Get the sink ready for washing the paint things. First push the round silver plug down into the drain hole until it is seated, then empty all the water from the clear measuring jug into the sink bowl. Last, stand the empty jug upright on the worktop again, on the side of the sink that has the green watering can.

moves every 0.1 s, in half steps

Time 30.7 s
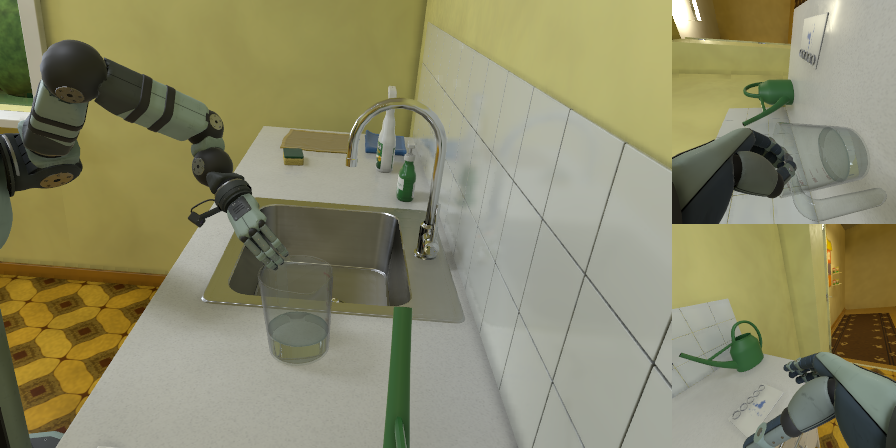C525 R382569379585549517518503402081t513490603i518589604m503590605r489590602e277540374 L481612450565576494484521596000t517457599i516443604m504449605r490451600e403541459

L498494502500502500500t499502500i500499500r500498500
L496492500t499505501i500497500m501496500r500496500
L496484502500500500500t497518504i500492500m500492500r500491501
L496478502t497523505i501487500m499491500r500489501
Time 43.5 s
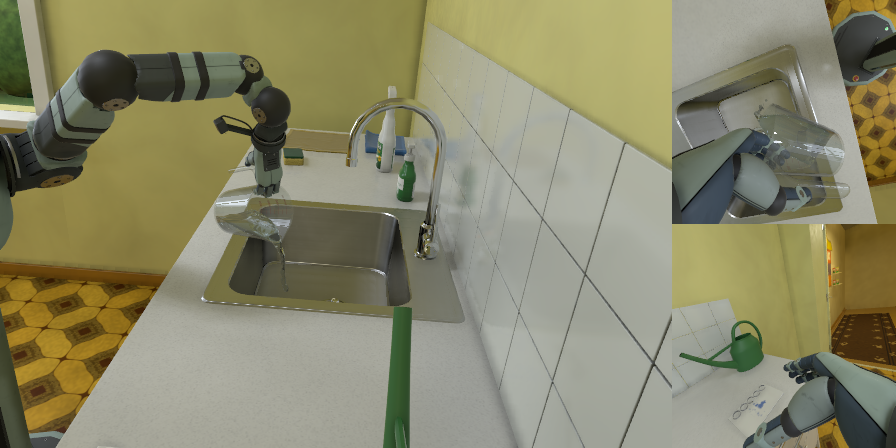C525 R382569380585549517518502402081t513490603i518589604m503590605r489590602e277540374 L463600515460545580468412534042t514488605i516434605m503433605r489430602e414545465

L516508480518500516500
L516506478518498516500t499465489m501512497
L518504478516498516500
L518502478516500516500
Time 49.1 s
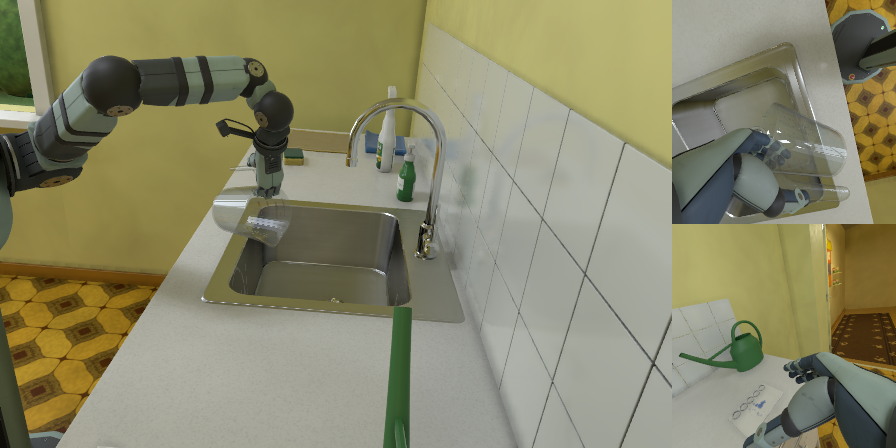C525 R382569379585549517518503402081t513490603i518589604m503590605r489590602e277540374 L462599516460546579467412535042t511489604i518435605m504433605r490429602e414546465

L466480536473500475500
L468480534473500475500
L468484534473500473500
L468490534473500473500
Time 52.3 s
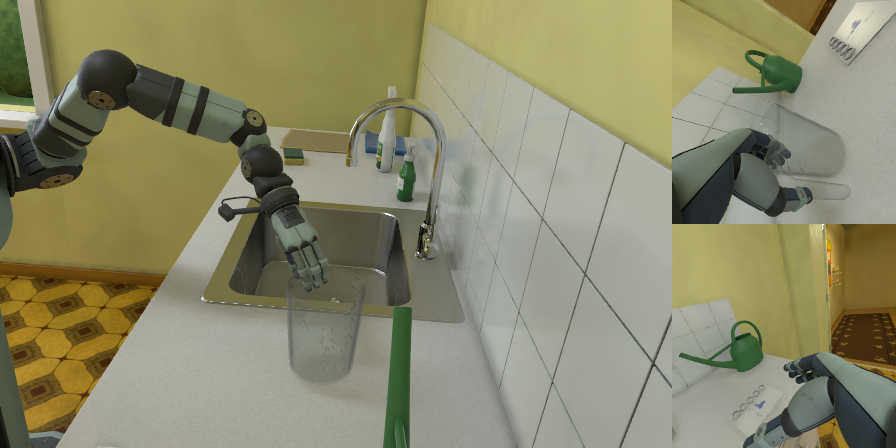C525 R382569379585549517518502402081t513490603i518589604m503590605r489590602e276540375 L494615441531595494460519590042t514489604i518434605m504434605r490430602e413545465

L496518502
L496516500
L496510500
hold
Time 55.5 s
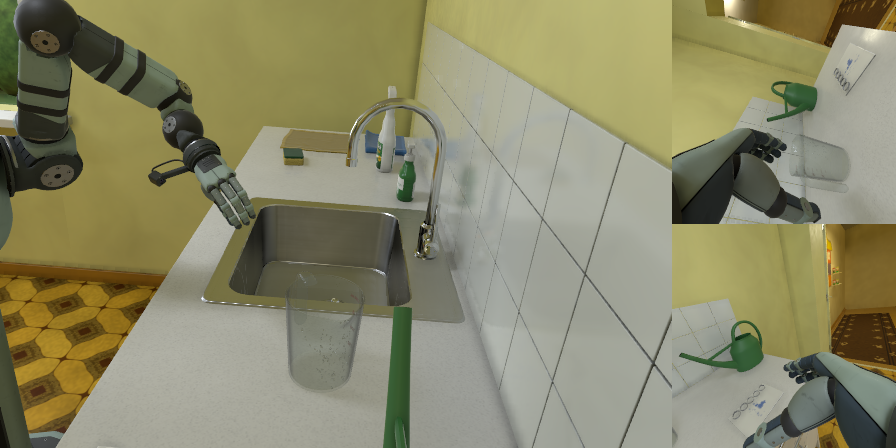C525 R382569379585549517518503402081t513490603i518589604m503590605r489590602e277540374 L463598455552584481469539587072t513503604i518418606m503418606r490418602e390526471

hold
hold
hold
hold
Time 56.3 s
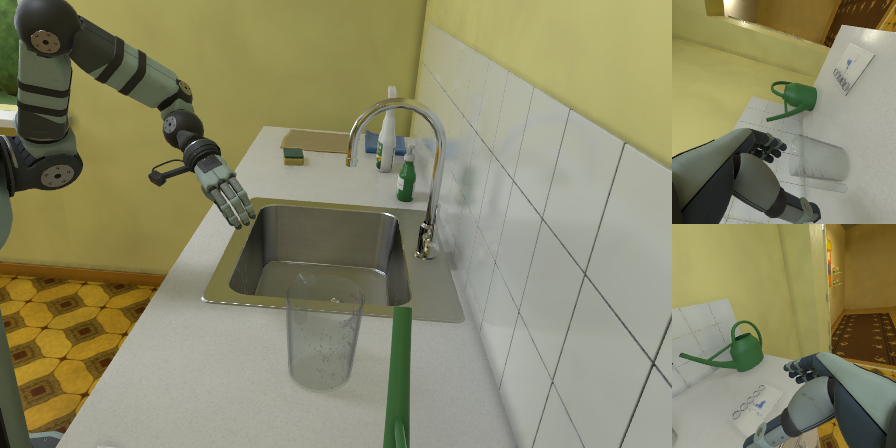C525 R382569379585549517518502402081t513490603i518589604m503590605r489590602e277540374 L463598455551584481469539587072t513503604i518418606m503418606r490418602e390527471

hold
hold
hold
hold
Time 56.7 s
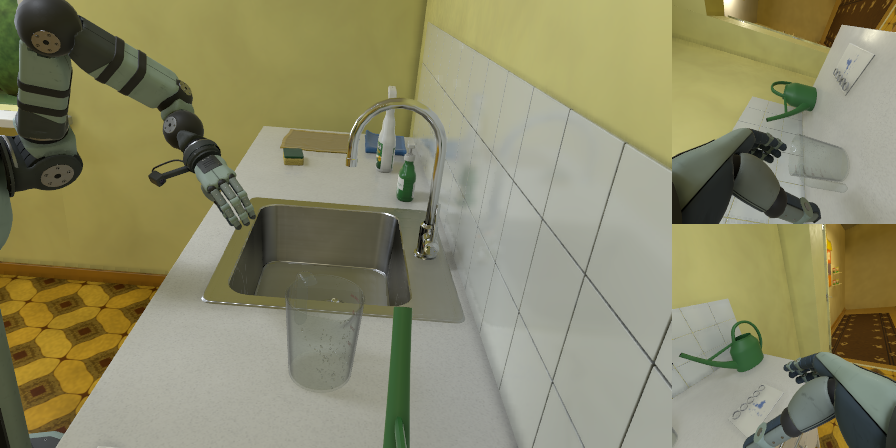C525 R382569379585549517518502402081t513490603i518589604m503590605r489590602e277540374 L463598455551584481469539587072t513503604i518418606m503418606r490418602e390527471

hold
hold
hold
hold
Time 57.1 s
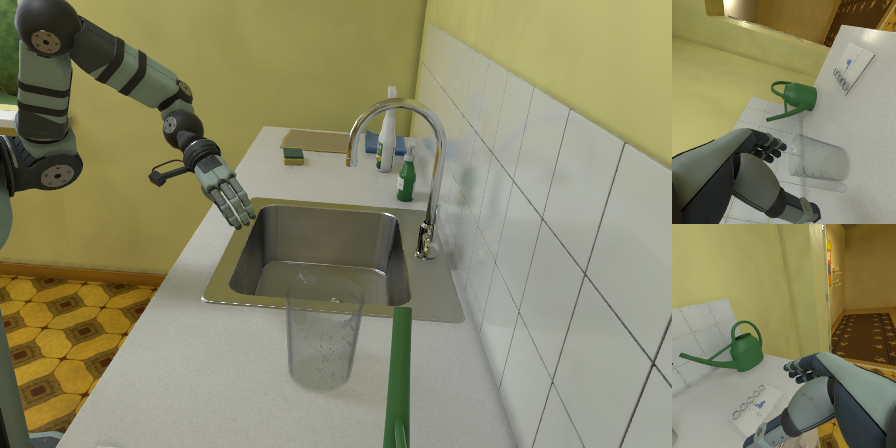C525 R382569379585549517518502402081t513490603i518589604m503590605r489590602e277540374 L463598455551584481469539587072t513503604i518418606m503418606r490418602e390527471

hold
hold
hold
hold
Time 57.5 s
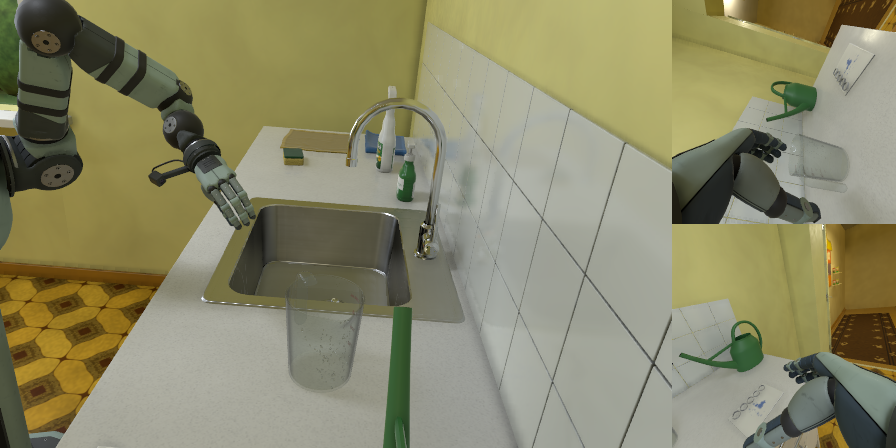C525 R382569379585549517518502402081t513490603i518589604m503590605r489590602e277540374 L463598455551584481469539587072t513503604i518418606m503418606r490418602e390527471

hold
hold
hold
hold
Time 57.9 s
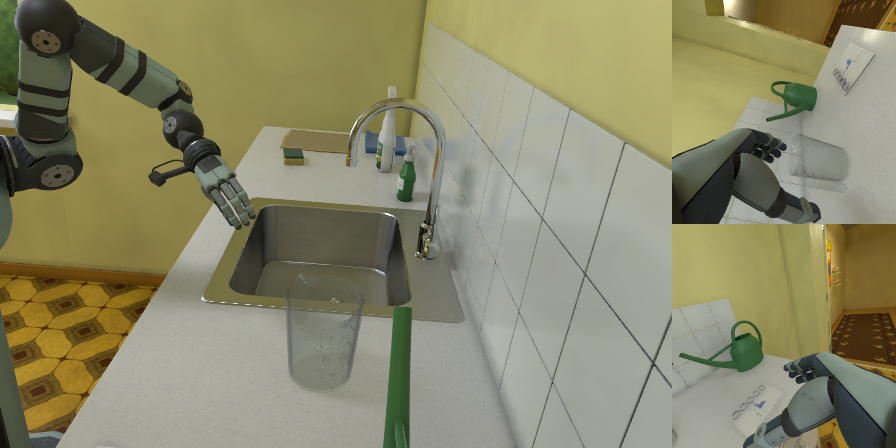C525 R382569379585549517518502402081t513490603i518589604m503590605r489590602e277540374 L463598455551584481469539587072t513503604i518418606m503418606r490418602e390527471

done
